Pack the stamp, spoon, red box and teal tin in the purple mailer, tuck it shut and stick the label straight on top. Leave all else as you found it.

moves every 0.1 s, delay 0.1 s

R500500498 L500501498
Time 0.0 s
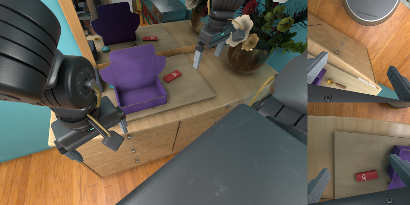C553 R549592364500600500420500439110e594498326 L466592282500600500420500439110e409501260 E463552

R499499498 L500499498
R499496498e499501505 L500496498e509497505
R500491498e499495505 L500491498e509492505
R500485498e499490506 L500486497e509487506
R499480497e499485506 L500482497e509482506
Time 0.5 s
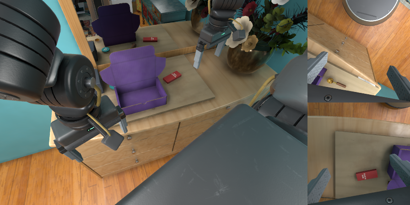C553 R549592364500600500420500440110e594498326 L466591282500600500420500439110e409502260 E463552

R499476497e499482505 L500478498e509478505
R499473498e498479504 L500474498e509476503
R499472498e498480503 L500472498e508476502
R499475498e498482504 L499475497e509478503
R499478498e499484506 L499479498e509480505
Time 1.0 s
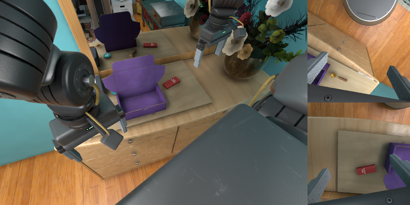C553 R549590364500600500420500440110e594498325 L466590282500600500420500439110e409501259 E463552

R498480498e499484506 L499481498e510481506
R498479498e499483506 L500480498e510480506
R499477498e499482505 L500478498e510479505
R499477497e499483505 L500478497e511479506
R499479497e500484506 L499480497e511480506
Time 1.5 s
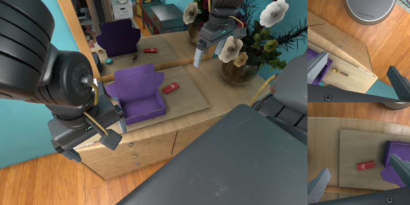C553 R549590364500600500420500439110e594498325 L466590282500600500420500439110e408501258 E463552

R498478497e500484506 L499479497e511479506
R499478498e500484506 L500479498e511479506
R499478498e499483505 L500478498e512480506
R499478498e499484505 L500479498e512480506
R498479498e500485506 L500480498e512480506
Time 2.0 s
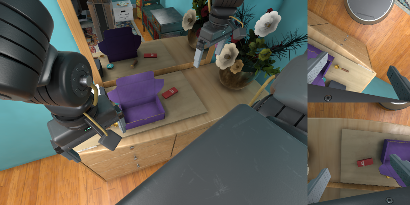C553 R548590364500600500420500439110e593498325 L466590281500600500420500439110e407501258 E463552

R498480497e500486507 L499481497e512481507
R499479498e500484506 L499480498e512480507
R499478498e500484505 L500479498e512480507
R498479497e500484505 L500479498e513480507
R498478497e500484505 L500479497e513480507
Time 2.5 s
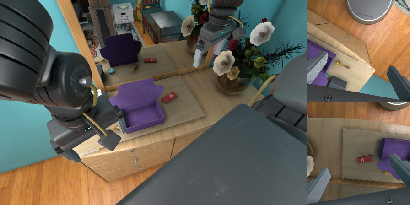C553 R548590364500600500420500439110e593498325 L466590281500600500420500439110e407501258 E463552

R499478497e500484506 L499479497e513479507
R499476498e501483505 L499478497e513478506
R498478498e501484506 L500479497e513479507
R498479498e500485506 L500479498e513480508
R498482497e501487507 L500482498e514482509
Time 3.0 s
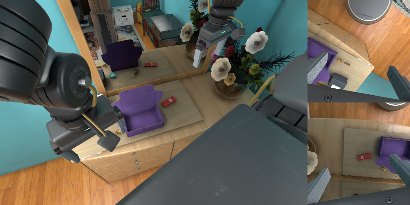C553 R548590364500600500420500439110e593498325 L465590281500600500420500439110e407501258 E463552

R498486497e501489507 L500486498e514485509
R498490497e501495507 L499492497e514490509
L499496497
hold
hold
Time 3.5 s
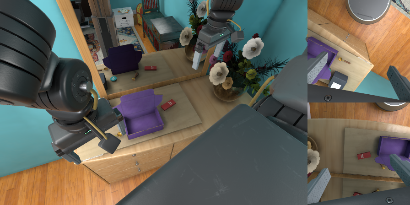C553 R548592364500600500420500440110e592497326 L465592281500600500420500439110e406501259 E463552

hold
hold
B501500496
B502500488
B503500478
R500500498 L501501498 B504500469
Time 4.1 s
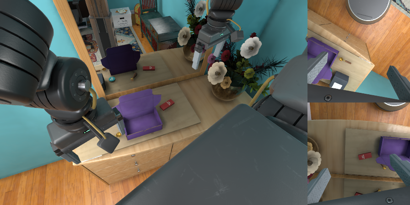C553 R547592364500600500420500439110e591497326 L465591281500600500420500439110e406501257 E463552

B506500459
B507500450
B509499444
R512502499 B510499436
L512499500 B511499430
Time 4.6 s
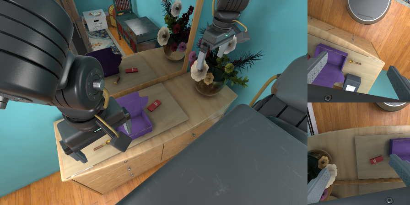C553 R554591364501600500420501439110e603499327 L471592282501600500420501439110e419501258 E463552

B511499426
B512499421
R499497495 B512499419
B513498415
B513498414
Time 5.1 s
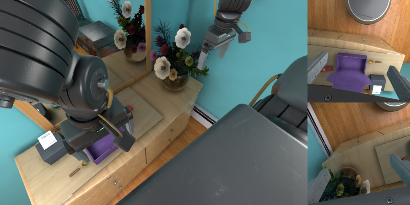C553 R554592364500600500421500439110e602500327 L472591282500600500420500439110e418500258 E463552

R505501499500501500500 B513498415
B513498417
B513498417
B512498423
B511498426
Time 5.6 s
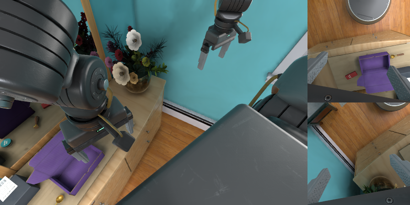C553 R554592364500600500420500440110e601500326 L471592281500600500420500439110e417500257 E463552

B510498431
B509498438
B508498444
R498501502 B507498450
B505498458
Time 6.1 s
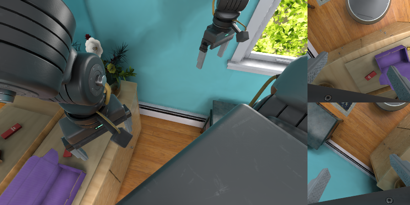C552 R552591367500600500420500440110e597499331 L469591284500600500420500440110e414500263 E463552

R494501505 B504498468
B503498476
R497500502 L497501501 B502498487
R499499499
hold
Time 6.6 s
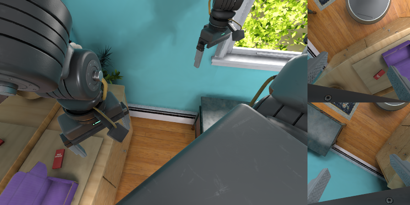C552 R551592368500600500420500440110e596499331 L468592286500600500420500439110e413501265 E463552

hold
R499499499500499500500
R499500500
hold
hold
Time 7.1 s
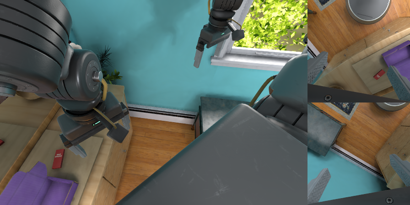C552 R550592368500600500421500439110e596499332 L468592286500600500420500439110e413501265 E463552

hold
hold
hold
B500500500
E513500
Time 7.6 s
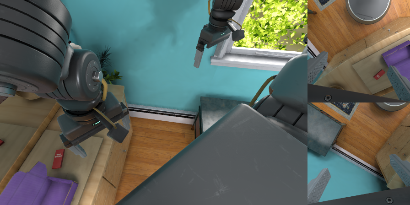C552 R550592368500600500421500439110e596499332 L468591286500600500420500439110e413501266 E463552

E539500
E574500
E607500
E630500
E640500
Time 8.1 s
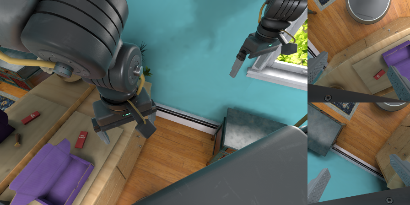C552 R590592347500600500406500466110e623499299 L487591292500600500406500466110e428501289 E480552

E633500
E610500
E576500
hold
hold
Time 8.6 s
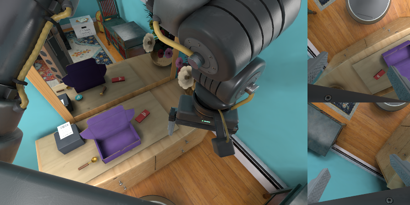C552 R642592274500600500403500524110e642499216 L526591287500600500403500524110e476501318 E514552

hold
hold
hold
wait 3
L502500498499499499500
L506501496498498497500
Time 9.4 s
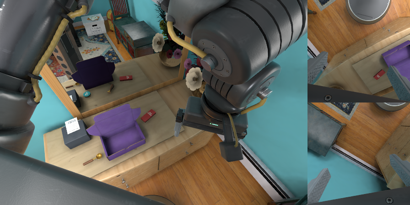C552 R644592269500600500404500528110e641499211 L528591286500600500404500528110e479501318 E516552

L511502494496496494500e498512510
L515502492494494492500e496518514
L518501490492492490500e495523517
L522500488490490488500e494527518
L526497487488487486500e492532521
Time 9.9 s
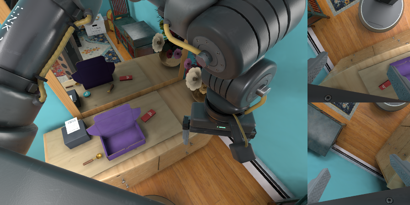C552 R644592269500600500404500528110e641499211 L535592282513599491403514518110e478508323 E516552

L529495487485484484500e491539522
L531492489483481484500e489543523
L533488493480478483500e487548522
L535484497477475483500e486553520
L533482505475472483500e482558519
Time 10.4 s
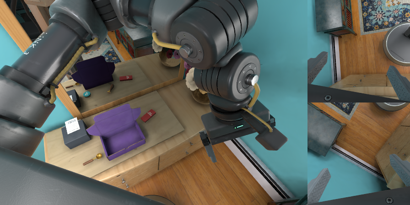C552 R644592269500600500404500528110e641499211 L551588277544586474411540479110e474527334 E516552

L531480512472469483500e481565515
L527479522470467484500e478566511
L523481533467464485500e476569506
L517485545466462487500e474570501
L510491555464461488500e472572495
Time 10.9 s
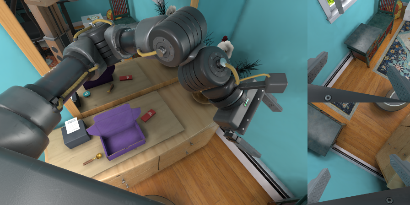C552 R644591269500600500404500528110e641499211 L565578287580554474452532418110e464557340 E516552

L501499563463460489500e470572489
L491509569462459490500e469571483
L481519572462458491500e468567478
L470530573463458492500e465563473
L460540571465458493500e464558469
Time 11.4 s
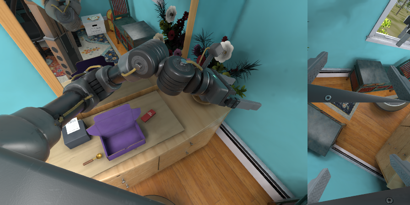C552 R644592269500600500404500528110e641499211 L562582320594532510519472406110e450592334 E516552

L451548566466458494500e464553466
L444555560468459494500e465548463
L439557550471461495500e467542462
L435559540474462497500e469536462
L432558532477464498500e470530462
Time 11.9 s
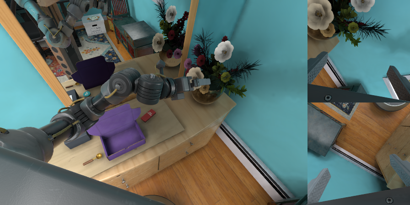C552 R644591269500600500404500528110e641499211 L535607350575541551562429466110e432617317 E516552

L433554523480466499500e472525464
L436550515483469499500e475520466
L439546509485472500500e477516469
L446539505488476501500e481512473
L453532502490480501500e484508478
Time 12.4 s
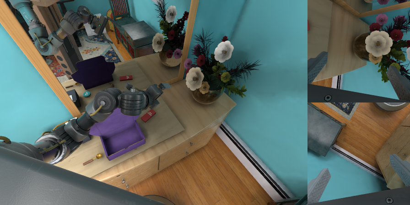C552 R644591269500600500404500528110e642499211 L503633360543560568563426525110e417629300 E516552

L462525499493484501500e487506482
L470519498495487501500e490505486
L480512498497491501500e495503490
L490506499498495501500e498501495
Le500500499
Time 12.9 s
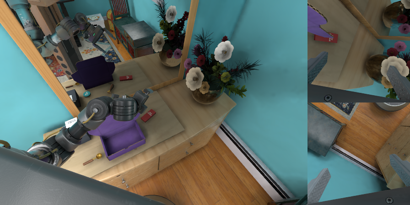C552 R644591269500600500404500528110e642499211 L487644359526567569555430546110e411632291 E516552

hold
hold
L500500500
L500500501500500500460
L501501511499500500460
L504502525497499500460
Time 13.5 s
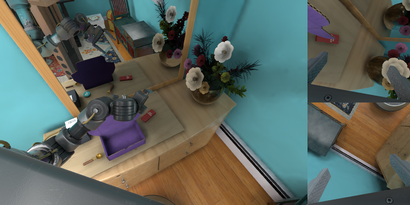C552 R644592269500600500404500528110e642499211 L486644359525568569555431547110e411632291 E516552

L506506539494499501460
L507510548492498502460
L504516551491497503461
L499521551491496505500
L491530546490496506500
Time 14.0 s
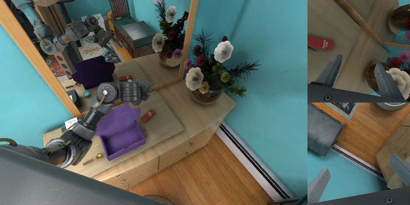C552 R644592269500600500404500528110e641499211 L489648378522575562555438555053e426631299 E516552

L484536538488496507500
L475542525486495507500
L468544511484494506500
L462544498483493504500
L458541489481492502500
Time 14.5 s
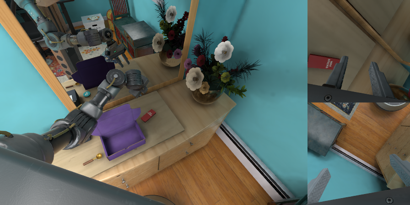C552 R644592269500600500404500528110e641499211 L480667394509589545556458571040e431622312 E516552

L456537481480492501500e503498502
L456534477479492500500e501497503
L459532473479492499500
L460530472480492499500
L466529475483493499500
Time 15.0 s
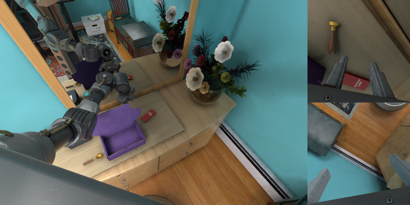C552 R644592269500600500404500528110e642499211 L460685385505599513545486588040e431620315 E516552

L475525482488495499500
L487516490494497500500
hold
hold
L500499500500500500500
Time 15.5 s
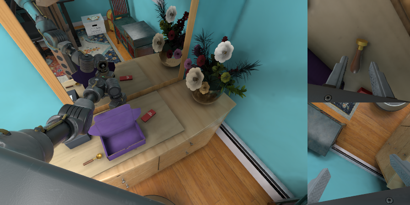C552 R644592269500600500404500528110e642499211 L449696377506600496538502592040e428617317 E516552

hold
hold
L500510500
L501520500
L502527499
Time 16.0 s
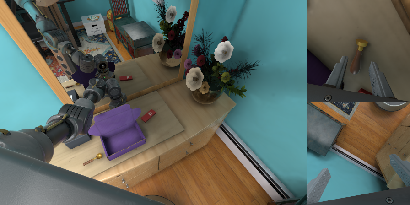C552 R644592269500600500404500528110e642499211 L449698377506600495538502592040e428617317 E516552

L502525500500499500500
L501521500
L500516500
L500509500
hold
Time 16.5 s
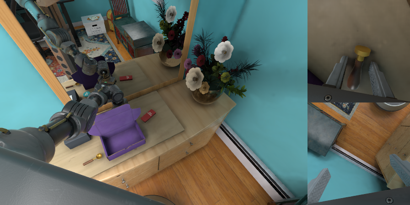C552 R644592269500600500404500528110e642499211 L449708377506600495538502593040e431615319 E516552

hold
hold
L500500500500500500460
hold
hold
hold
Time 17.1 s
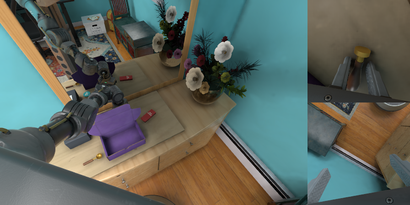C552 R644592269500600500404500528110e642499211 L449709377506600495538502593021e431615319 E516552

hold
hold
L501498500
L503489502500498501500
L507478505501495502500
L516467512501488503500
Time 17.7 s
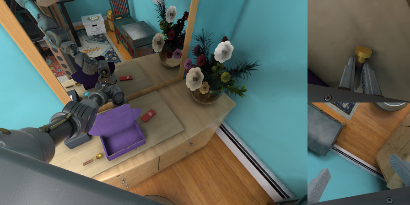C552 R644592269500600500404500528110e642499211 L450706377505600496536502593014e431616318 E516552

L525463516501482504500
L534462520502477505500
L538466520503474506500
L541470518504471506500
L543474514505470505500
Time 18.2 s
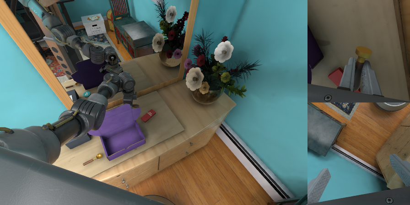C552 R644592269500600500404500528110e641499211 L465689386498600500501500600014e439614320 E516552

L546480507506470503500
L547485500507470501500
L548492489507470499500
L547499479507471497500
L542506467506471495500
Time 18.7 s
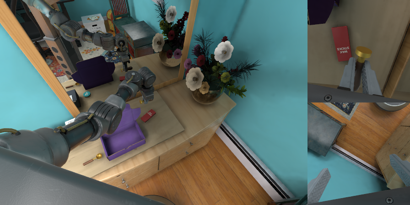C552 R644592269500600500404500528110e641499211 L488681386493599507450490586014e454615317 E516552

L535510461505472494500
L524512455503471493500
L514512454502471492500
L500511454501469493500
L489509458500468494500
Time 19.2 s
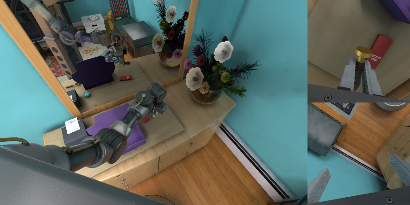C552 R644592269500600500404500528110e641499211 L501686366499599512414493551014e459630298 E516552

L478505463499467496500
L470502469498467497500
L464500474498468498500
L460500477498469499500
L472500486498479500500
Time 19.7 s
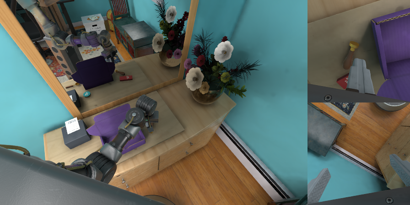C552 R644592269500600500404500528110e641499211 L488687349499600510400500496000e450640279 E516552

L489500495499492500500
hold
hold
L507503507501507500540
L515506514503513500500
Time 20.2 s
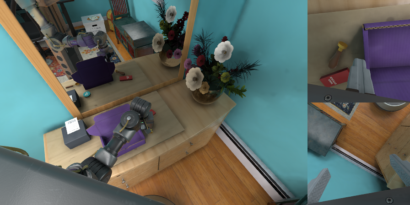C552 R644592269500600500404500528110e641499211 L483687347498600509401500484000e446642275 E516552

L523509520504518500500
L527513522504519500500
L523516518503515499500
L514517511501509499500
L505511504
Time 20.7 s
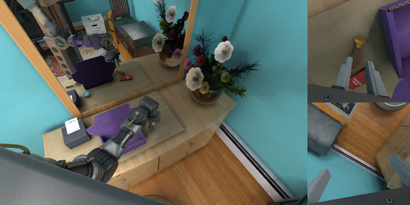C552 R644592269500600500404500528110e641499211 L494694356502599514401500511032e451639282 E516552

hold
L500500500501500500500
L500500500
hold
hold
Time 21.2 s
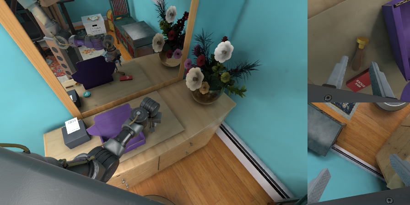C552 R644592269500600500404500528110e642499211 L495695357502599514401500513040e452639283 E516552

L500510500
L500520501500499500500
L500526501
L500525502
L500521502
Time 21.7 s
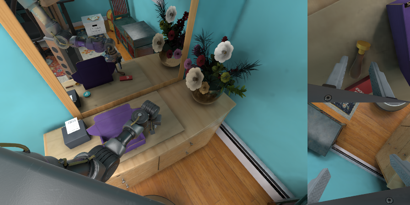C552 R644592269500600500404500528110e642499211 L495703357502599514401500512040e452638284 E516552

L500515502
L500508500
L500503499
hold
hold
L500500500500500500460
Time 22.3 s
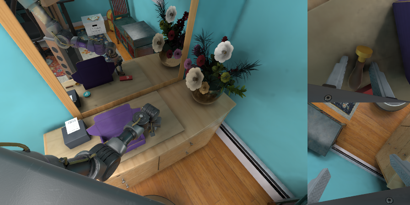C552 R644592269500600500404500528110e642499211 L495709358502599514401500512040e453637286 E516552

hold
hold
hold
hold
hold
L499494500500499500500
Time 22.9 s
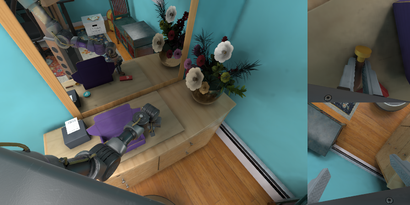C552 R644592269500600500404500528110e641499211 L495709358502599514401500512014e453637286 E516552

L498483499500498500500
L494470494499494499500
L489460488498487499500
L480459482498480499500
L470465478499475499500
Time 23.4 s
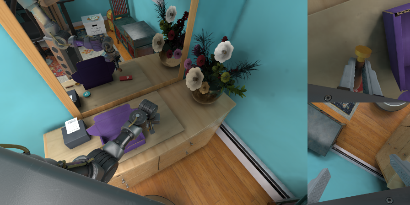C552 R644592269500600500404500528110e641499211 L492696355501599513400501500014e451639281 E516552

L459476476500473500500
L451486477501473501500
L454498481501476501500
L468512486500483501500
L483517492500490501500
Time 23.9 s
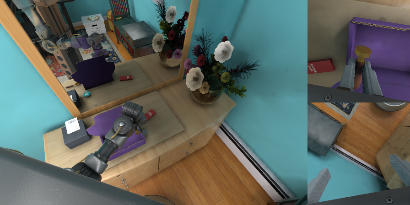C552 R644592269500600500404500528110e642499211 L472688344496599514409502459014e437644271 E516552

hold
L498503499
hold
hold
L500509500
